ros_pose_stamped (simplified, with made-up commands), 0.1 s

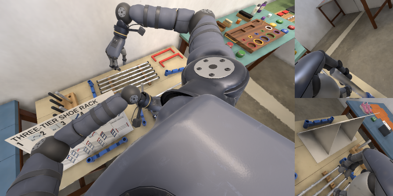R 466 -275 253, -1 0 -100, -9 100 0, 32, tips 15 23 124, 24 70 125, 6 70 125, -10 40 66, -21 39 59. L 142 -225 162, -16 -7 -98, 74 65 -17, 6, tips 14 -34 124, 25 -57 126, 7 -54 125, -10 -43 56, -22 -42 51. Base. Head -50 63. Camera 91 -48 683, 29 -35 -89, -77 -64 0
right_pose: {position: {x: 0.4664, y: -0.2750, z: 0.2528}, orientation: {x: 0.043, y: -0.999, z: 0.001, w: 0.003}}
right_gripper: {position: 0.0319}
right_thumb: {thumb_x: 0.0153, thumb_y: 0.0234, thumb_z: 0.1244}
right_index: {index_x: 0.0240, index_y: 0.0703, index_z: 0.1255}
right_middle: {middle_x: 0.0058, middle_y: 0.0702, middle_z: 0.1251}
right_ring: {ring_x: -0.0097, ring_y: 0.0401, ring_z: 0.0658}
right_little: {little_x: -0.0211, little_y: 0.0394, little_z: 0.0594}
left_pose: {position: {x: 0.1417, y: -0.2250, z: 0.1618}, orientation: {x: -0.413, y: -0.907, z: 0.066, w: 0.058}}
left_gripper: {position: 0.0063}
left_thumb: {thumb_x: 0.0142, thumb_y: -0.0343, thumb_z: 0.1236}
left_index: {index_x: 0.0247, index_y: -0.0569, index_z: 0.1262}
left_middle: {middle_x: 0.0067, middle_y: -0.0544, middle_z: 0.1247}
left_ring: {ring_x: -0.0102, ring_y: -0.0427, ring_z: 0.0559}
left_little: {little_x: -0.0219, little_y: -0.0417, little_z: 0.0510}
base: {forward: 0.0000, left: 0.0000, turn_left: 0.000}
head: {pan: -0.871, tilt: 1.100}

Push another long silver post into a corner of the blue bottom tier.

right_pose: {position: {x: 0.4667, y: -0.2753, z: 0.2527}, orientation: {x: 0.043, y: -0.999, z: 0.000, w: 0.003}}
right_thumb: {thumb_x: 0.0154, thumb_y: 0.0231, thumb_z: 0.1244}
right_index: {index_x: 0.0240, index_y: 0.0712, index_z: 0.1255}
right_middle: {middle_x: 0.0058, middle_y: 0.0703, middle_z: 0.1251}
right_ring: {ring_x: -0.0098, ring_y: 0.0400, ring_z: 0.0658}
right_little: {little_x: -0.0217, little_y: 0.0393, little_z: 0.0588}
left_pose: {position: {x: 0.1426, y: -0.2245, z: 0.1457}, orientation: {x: -0.412, y: -0.907, z: 0.064, w: 0.057}}
left_gripper: {position: 0.0000}
left_thumb: {thumb_x: 0.0171, thumb_y: -0.0449, thumb_z: 0.1205}
left_index: {index_x: 0.0229, index_y: -0.0478, index_z: 0.1230}
left_middle: {middle_x: 0.0062, middle_y: -0.0514, middle_z: 0.1232}
left_ring: {ring_x: -0.0102, ring_y: -0.0426, ring_z: 0.0559}
left_little: {little_x: -0.0213, little_y: -0.0408, little_z: 0.0513}
base: {forward: 0.0002, left: 0.0000, turn_left: 0.001}
